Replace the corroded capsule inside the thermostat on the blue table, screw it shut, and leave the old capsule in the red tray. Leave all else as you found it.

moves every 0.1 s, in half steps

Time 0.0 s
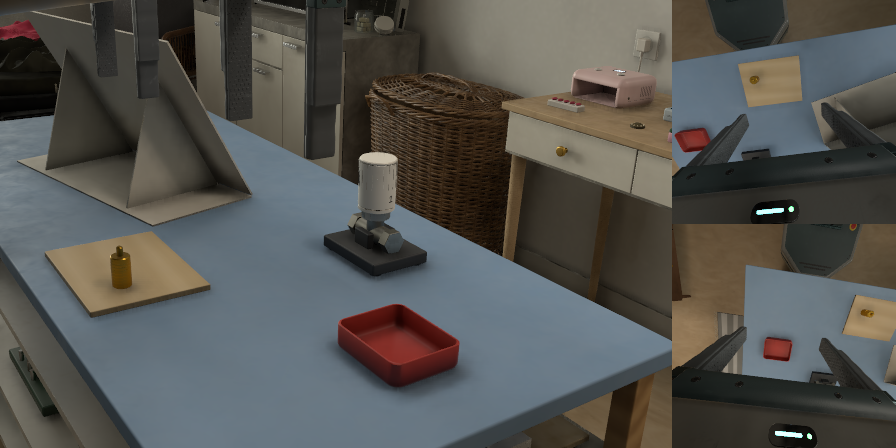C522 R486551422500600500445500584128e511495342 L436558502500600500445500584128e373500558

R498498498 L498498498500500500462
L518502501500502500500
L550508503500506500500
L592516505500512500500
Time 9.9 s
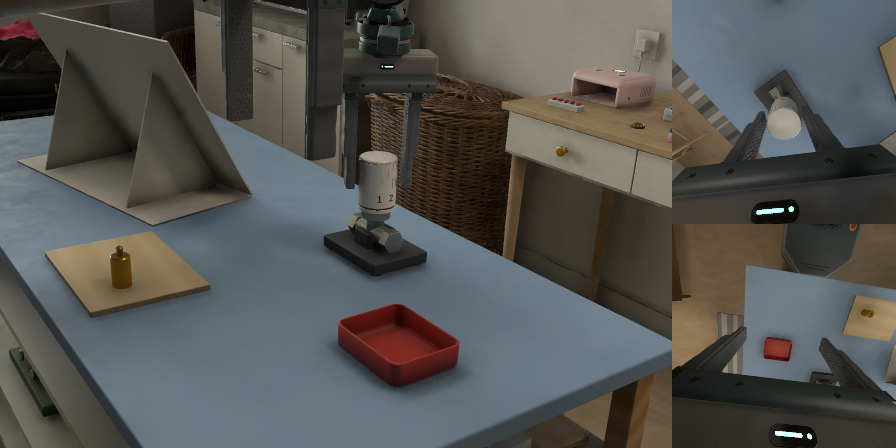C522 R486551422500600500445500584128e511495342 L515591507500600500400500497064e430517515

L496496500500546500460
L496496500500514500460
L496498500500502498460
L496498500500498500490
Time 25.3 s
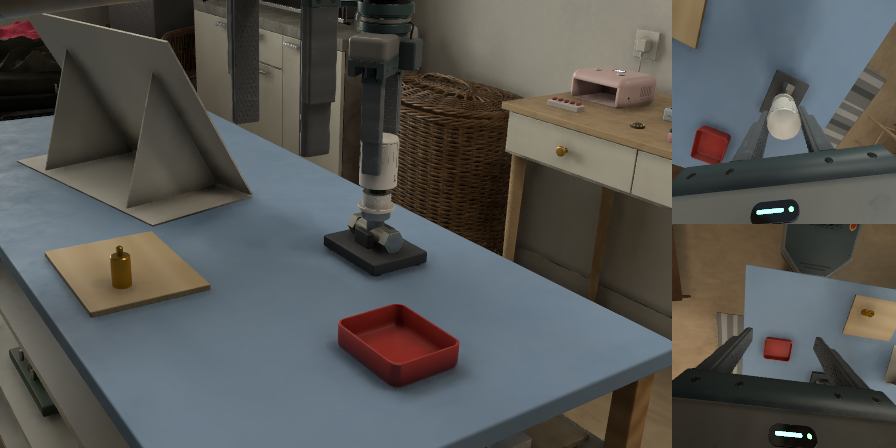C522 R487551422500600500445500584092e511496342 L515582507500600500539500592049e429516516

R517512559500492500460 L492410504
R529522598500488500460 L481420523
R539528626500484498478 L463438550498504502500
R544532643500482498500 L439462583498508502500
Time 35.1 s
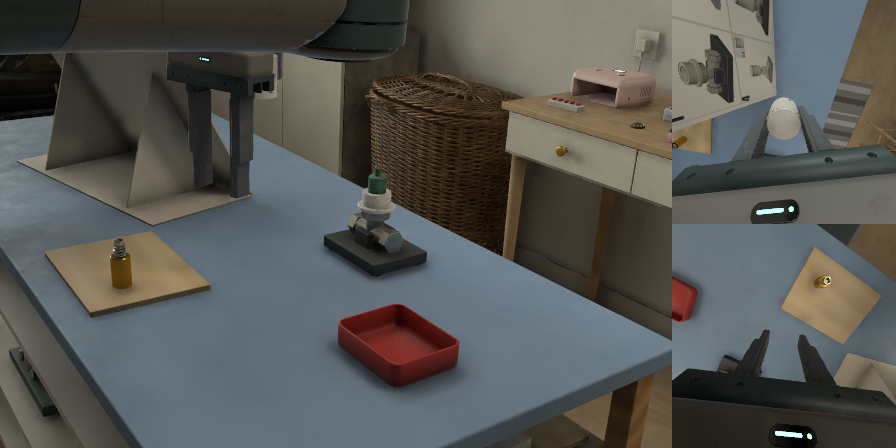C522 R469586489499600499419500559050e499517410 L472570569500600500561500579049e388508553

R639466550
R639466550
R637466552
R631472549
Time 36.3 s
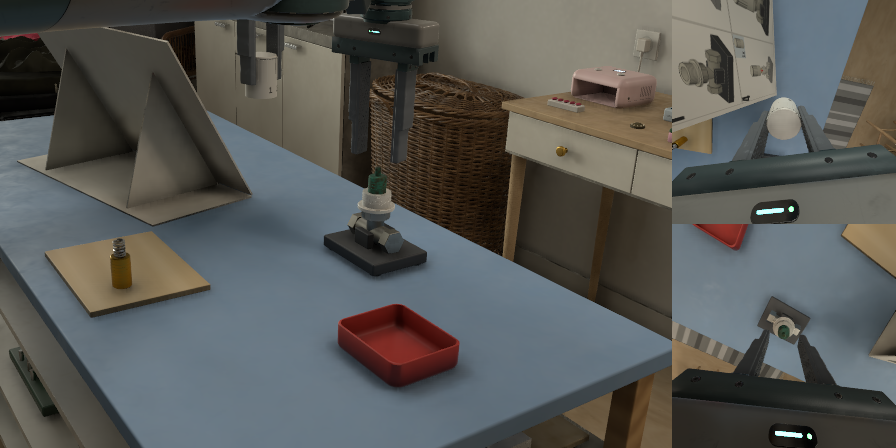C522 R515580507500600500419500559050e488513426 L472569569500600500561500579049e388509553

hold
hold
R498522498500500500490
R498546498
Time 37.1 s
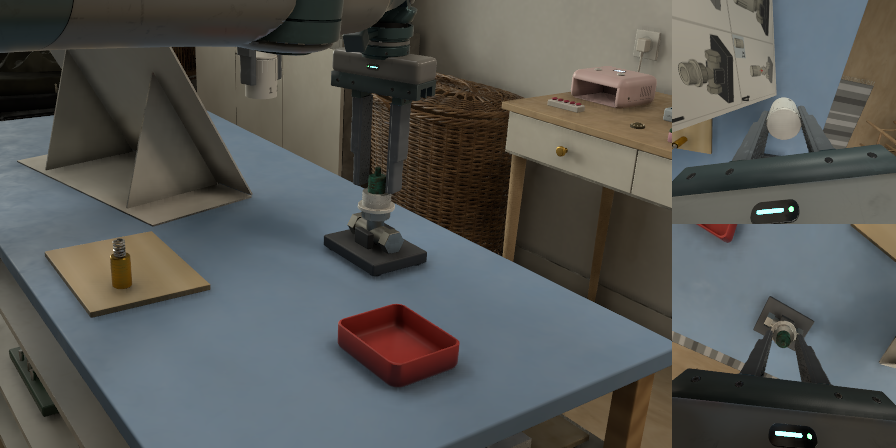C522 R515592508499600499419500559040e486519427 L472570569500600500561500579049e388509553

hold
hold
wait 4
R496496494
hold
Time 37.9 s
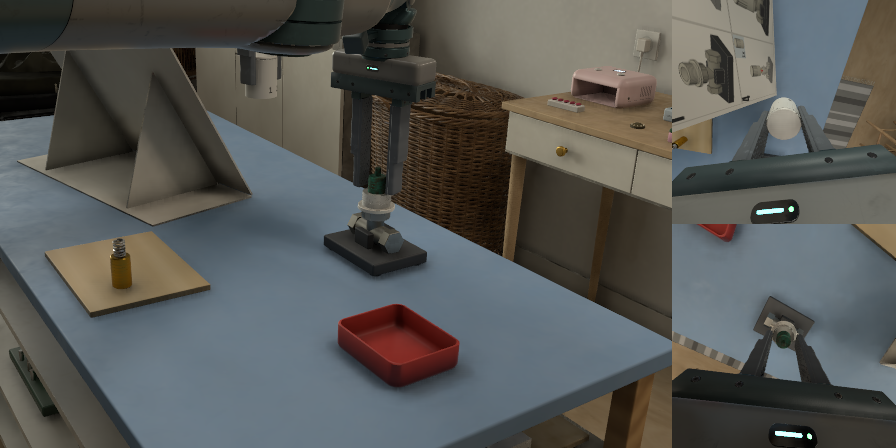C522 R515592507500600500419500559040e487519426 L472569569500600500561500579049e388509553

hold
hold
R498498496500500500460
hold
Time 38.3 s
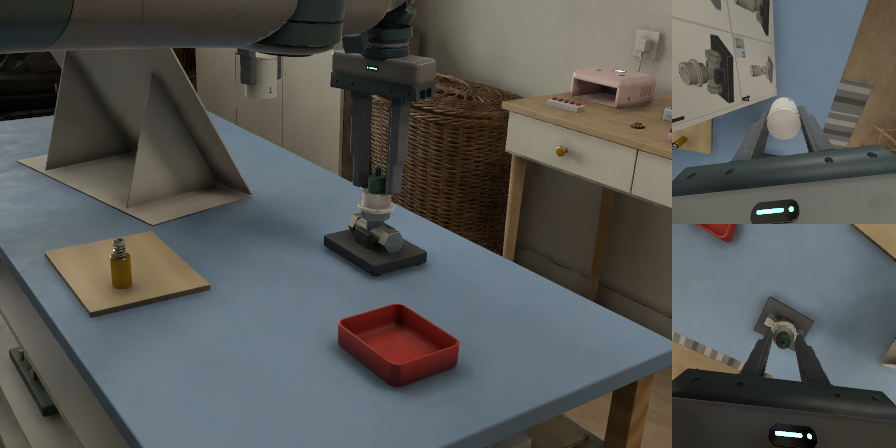C522 R515591507500600500419500559026e487519426 L472569569500600500561500579049e388509553

R498498496
hold
R498494496
R498474496
R498450494
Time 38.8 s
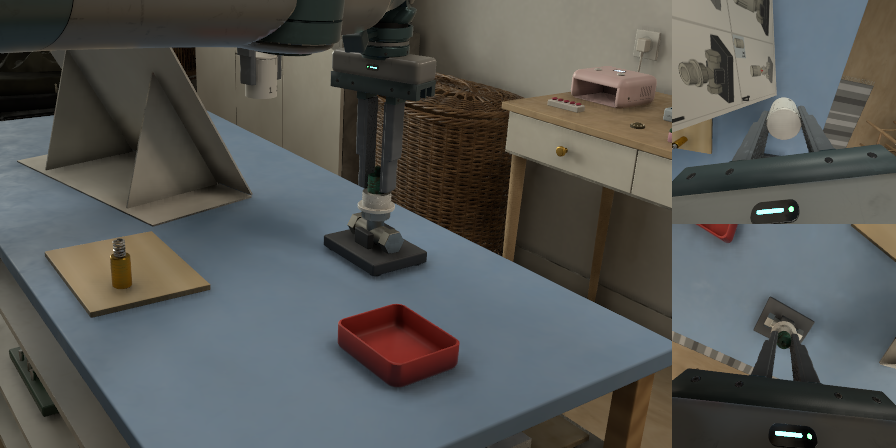C522 R515591507500600499419500559022e487519426 L472570569500600500561500579049e388509553

R499436486
R498438472
R499460442
R501484410
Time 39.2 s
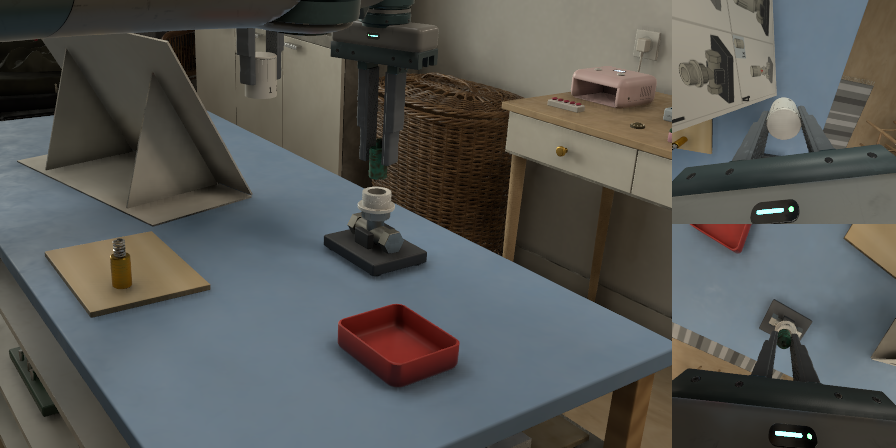C522 R515580504501600500419501559022e492514421 L472569569500600500561500579049e388509553

R503508376
R504522354
R503530344500500502500e565530345
R503532340e552524347
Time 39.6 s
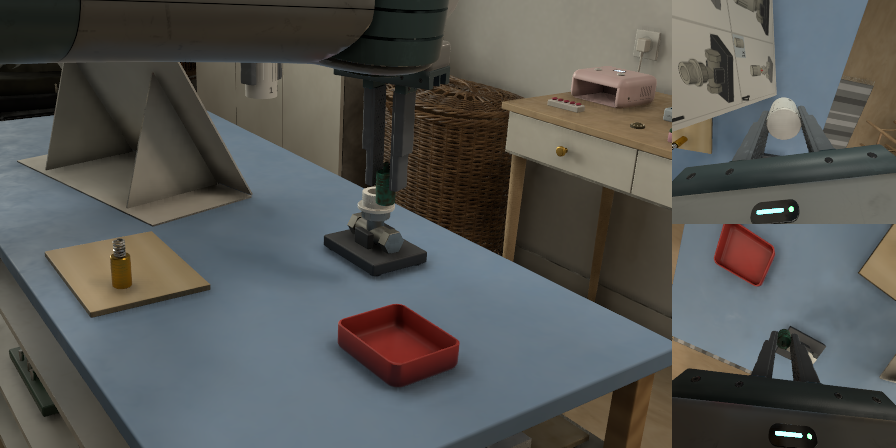C522 R516583480501600501419501559022e506518395 L472569569500600500561500579049e388509553

R501534340e540522350
R503536342e528526353
R502540350e518526363
R501546366e509524380
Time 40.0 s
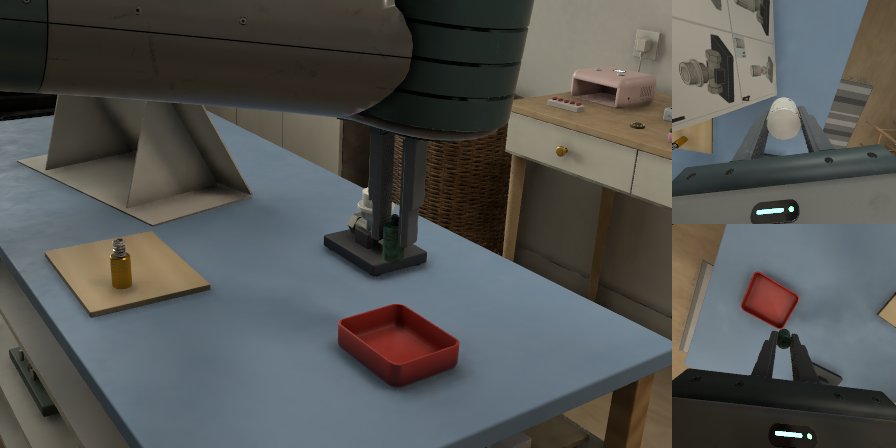C522 R517590453501600501419500559022e512522367 L472569569500600500561500579049e388509553

R501554404
R499558442
R499540476
R498520492
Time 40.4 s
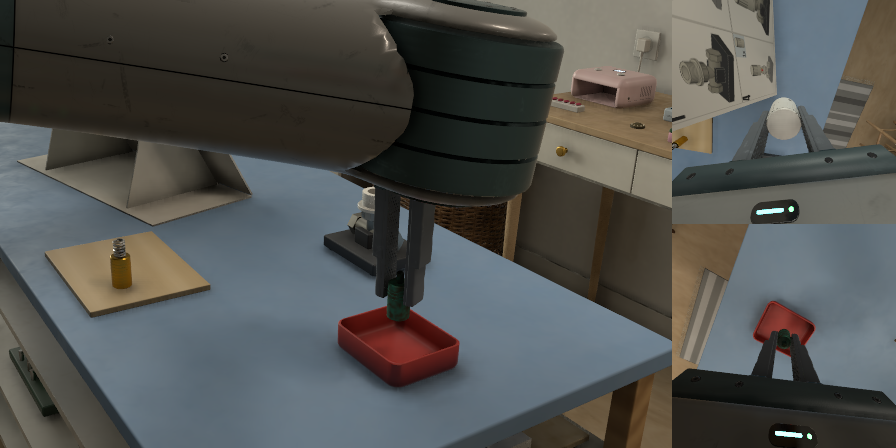C522 R517599440500600500419500559022e512526355 L472569568500600500561500580049e388509553

hold
hold
hold
hold
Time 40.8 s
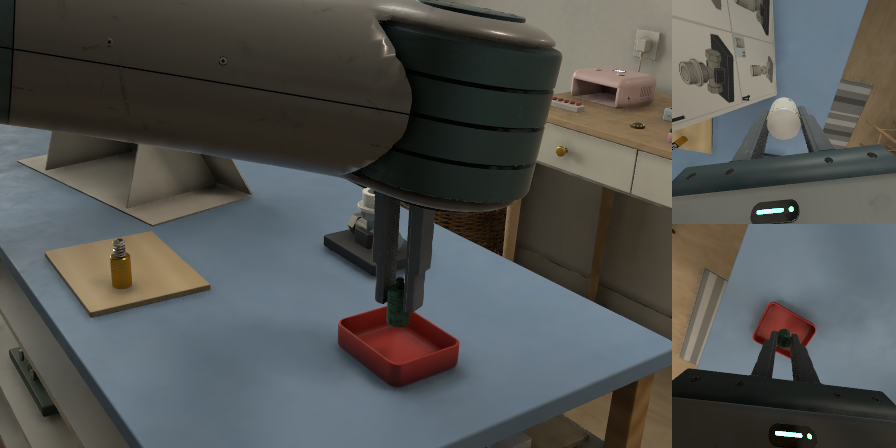C522 R517600440500600500419500559022e512526355 L472569568500600500561500579049e388509553

R498498500
R498498502
hold
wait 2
R498520500
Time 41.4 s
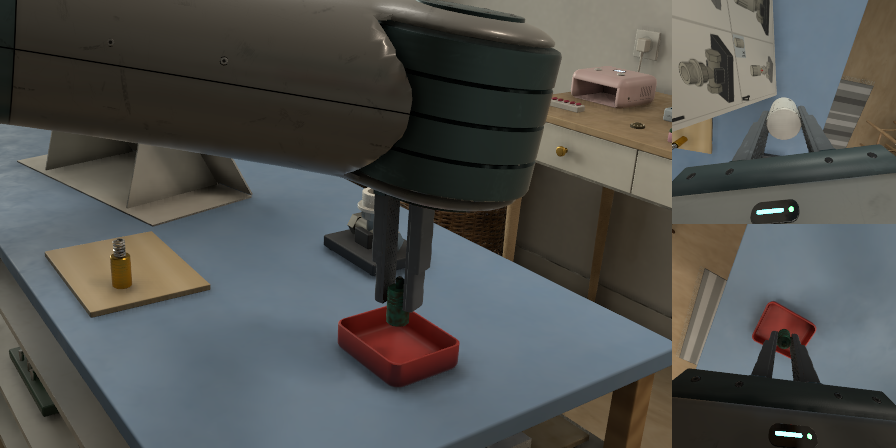C522 R517600440500600500419500559022e512526355 L472569569500600500561500579049e388509553

R498542500
R498554498
R500546498
R500528498
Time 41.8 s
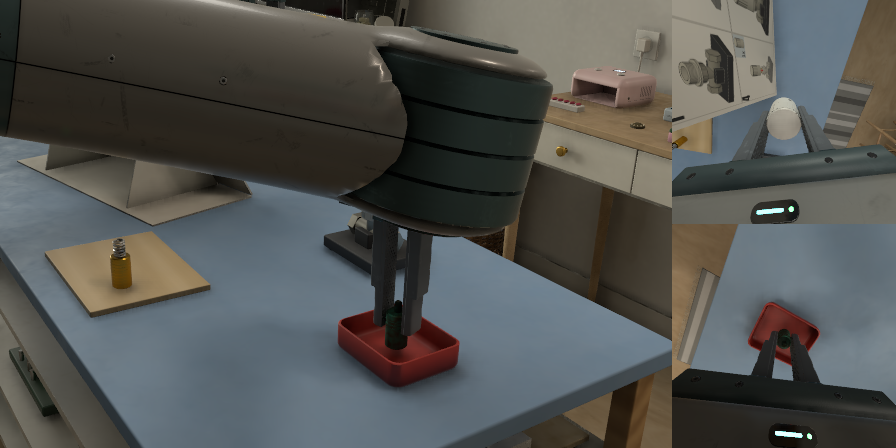C522 R517608441500600500419500559022e511531356 L472569569500600500561500579049e388509553

hold
hold
hold
R498498498500500500518
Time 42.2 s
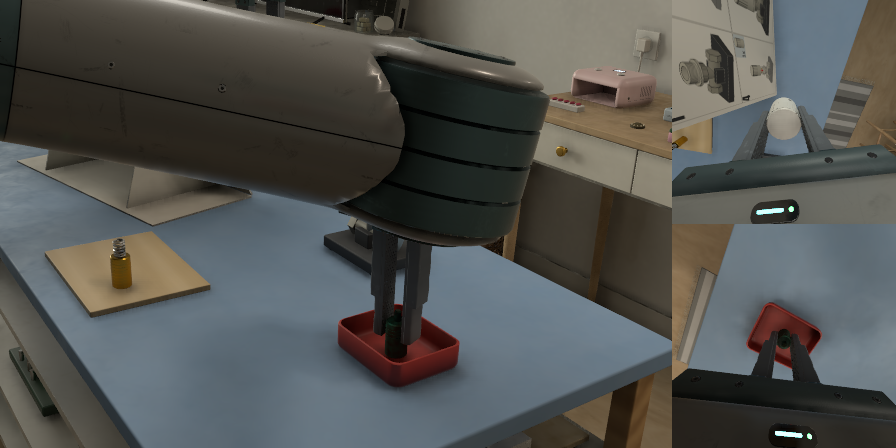C522 R517610441500600500419500559022e511532356 L472569568500600500561500579049e388509553

hold
hold
hold
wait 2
R498466498
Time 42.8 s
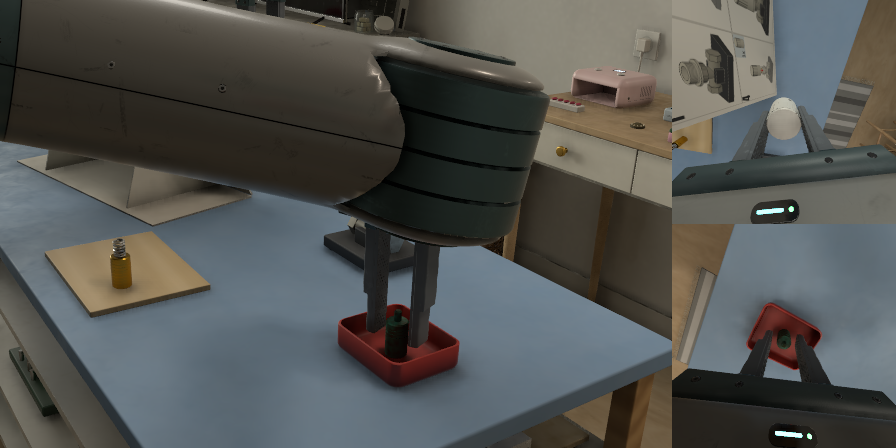C522 R517609440500600500419500559040e511532356 L472569569500600500561500579049e388509553

R494434502500500500510
R473416511
R445424523e505464526
R408444539
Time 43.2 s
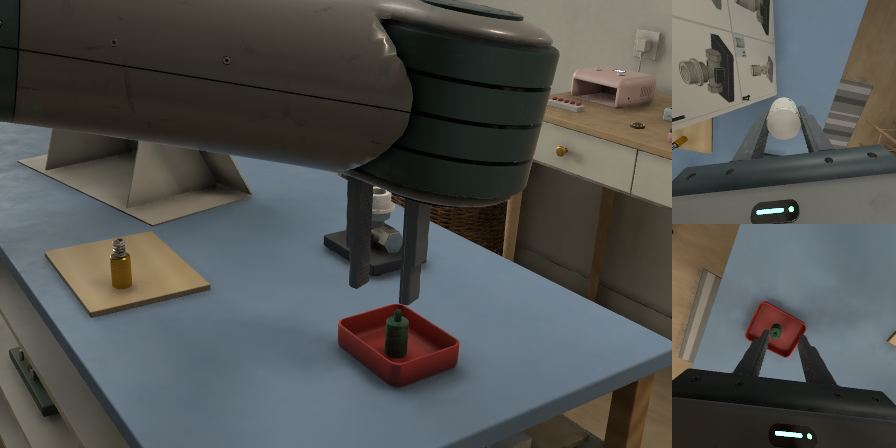C522 R511596443500600500419500559050e512526357 L472569568500600500561500579049e388509553

R383466550
R369482557
R365488559
R363490559e487506593
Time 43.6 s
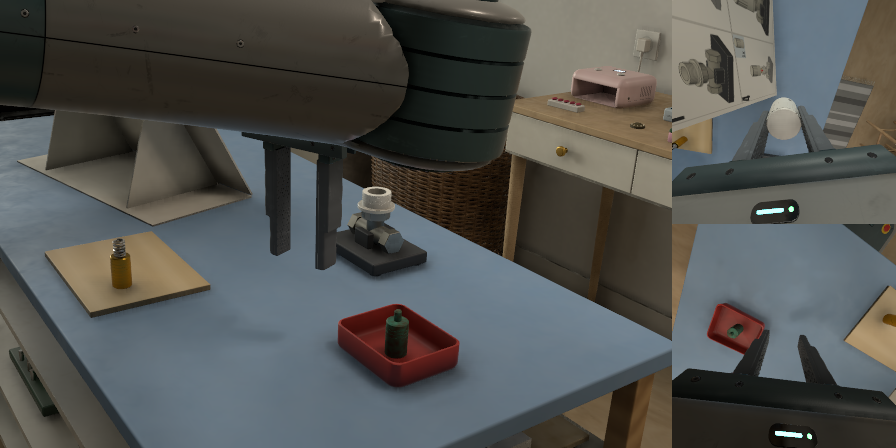C522 R489593453500600500419501559050e511525369 L472570569500600500561500579049e388509553

R363492559e483506597
R363490559e476506605
R363490559e468508612
R363490559
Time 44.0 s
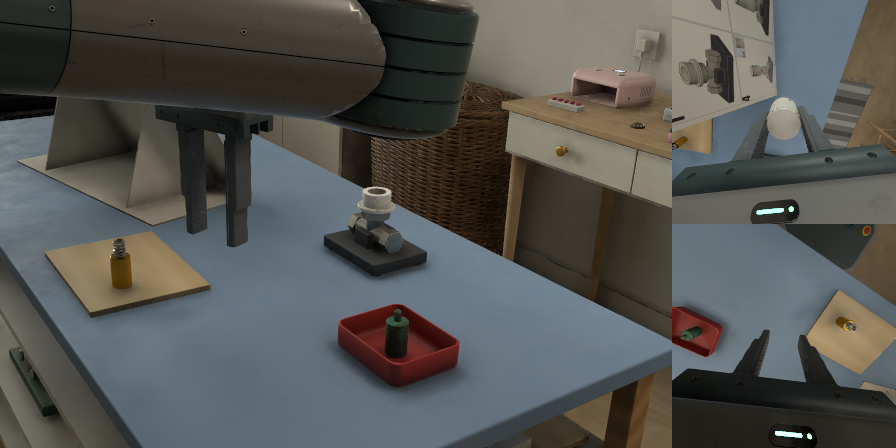C522 R464591464500600500419501559050e507526388 L472569569500600500561500579049e388509553

R365492557
R367494555
R377500551
R406514539
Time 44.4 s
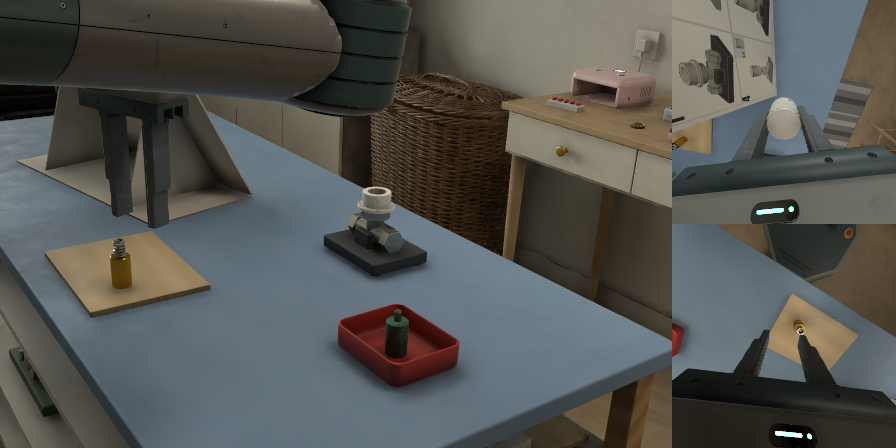C522 R441591474500600499419501559050e498528409 L472569569500600500561500579049e388509553

R439526523
R471524508
hold
hold
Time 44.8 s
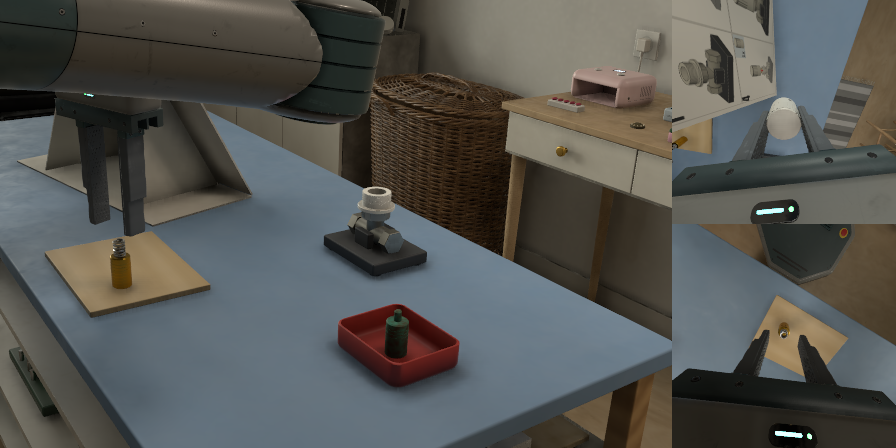C522 R436595476500600499419500559050e493531415 L472569569500600500561500579049e388509553

hold
hold
R498528498502500500490
R500556498
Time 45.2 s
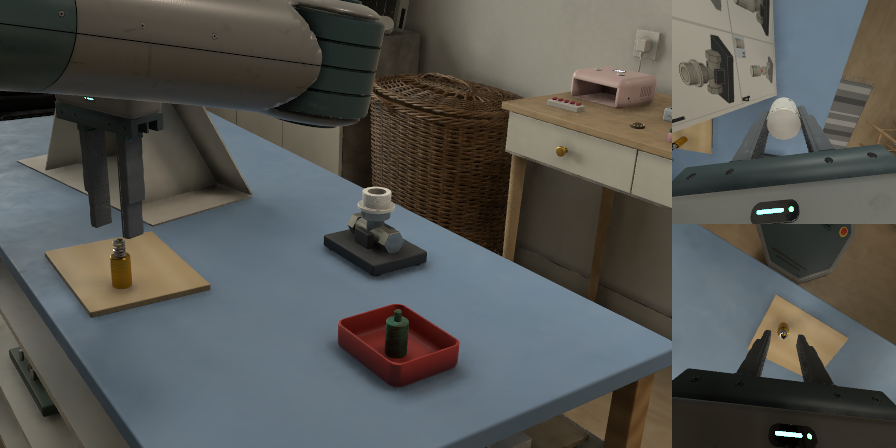C522 R436597477500600500419500559040e493532415 L472569569500600500561500579049e388509553

R500574498
R502566498
R500542498
R500520498
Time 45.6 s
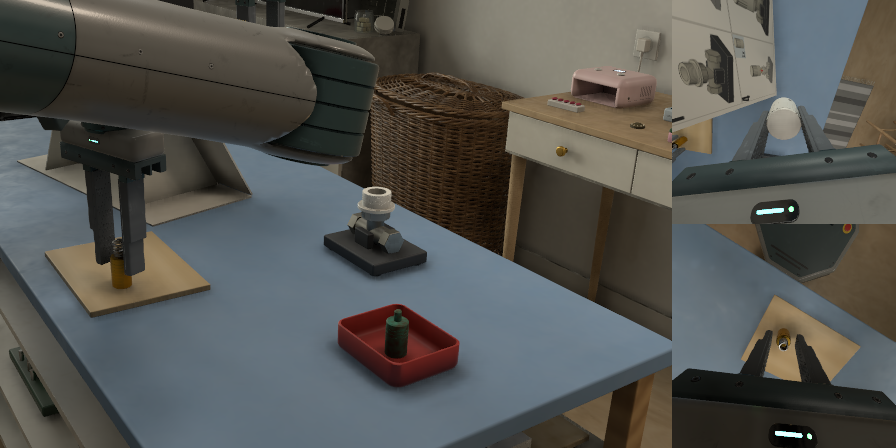C522 R436608477500600500419500559040e492539413 L472570569500600500561500579049e388509553

hold
hold
hold
R500496498500500500460
hold
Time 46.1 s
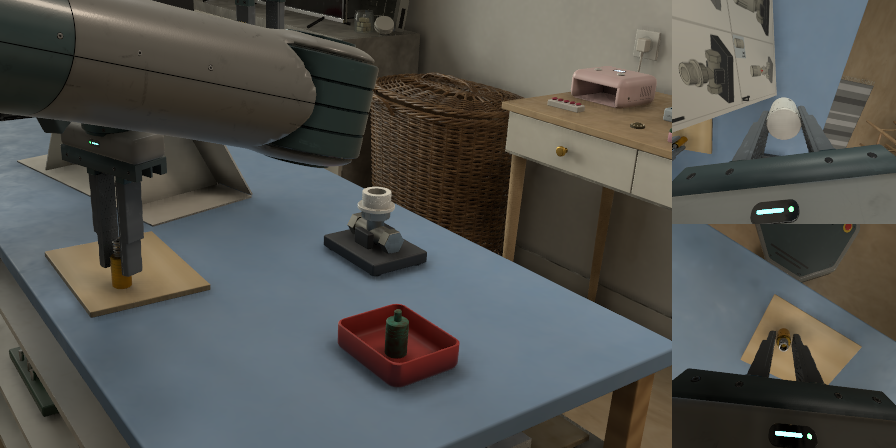C522 R436608477500600500419500559023e492540413 L472569569500600500561500579049e388509553

hold
R498498496
R502480498
R508448500e510462503
R532422510
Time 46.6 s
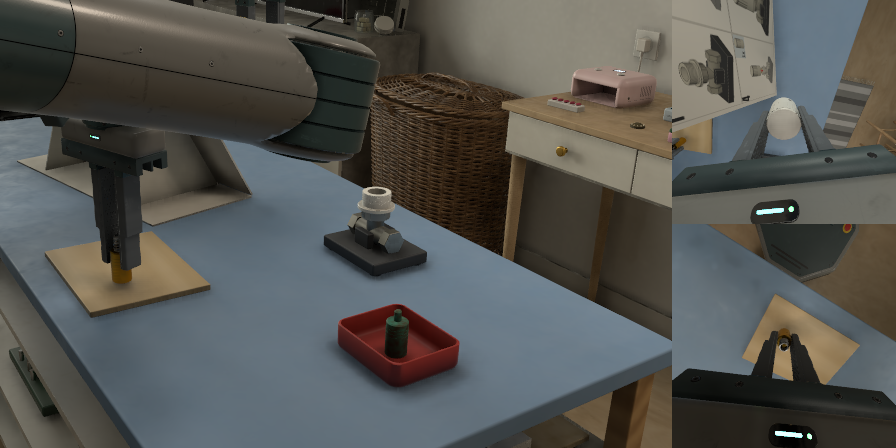C522 R437605477500600500419500559022e493537413 L472570569500600500561500579049e388509553

R565414522
R600424536
R626438545
R637450550
